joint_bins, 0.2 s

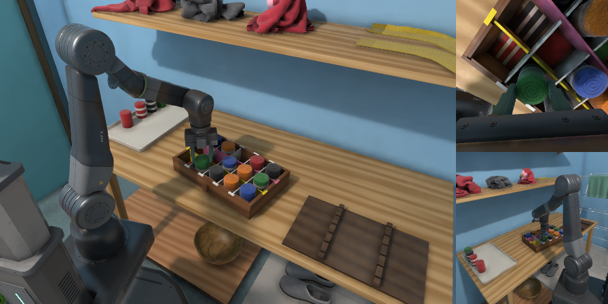R joints 28 22 99 0 60 -48, 380 -247 93, -1 0 -100, 34 -94 0, 51. Torso joints 322. Base. Camera -441 -540 768, 78 19 -60, 24 -97 1

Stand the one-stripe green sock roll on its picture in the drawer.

128 132 130 128 123 128 171 128 128 128 128
